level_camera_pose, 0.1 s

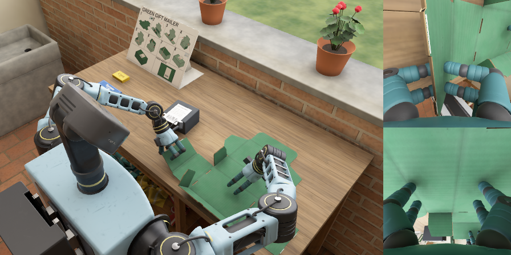R 188 1022 791, -30 91 30, -71 0 -71, 99, tips 18 -58 130, 19 57 130, -19 56 132, -19 -55 131. L -61 1012 879, 39 84 -39, 59 -55 -59, 0, tips 19 2 105, 19 -12 106, -19 -12 105, -19 2 105. Base. Camera 1045, 0 69 72, 100 0 0
R547756448470591530429500429099t500500500i500500500m500500500r500500500 L485753470539584461559445441000t500500500i500500500m500500500r500500500 B500500500

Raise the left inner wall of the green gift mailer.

R546759448468590530430499429095t501502501i500498501 L486748469536586465561450439000t500496497i500509494m500508494r500491493
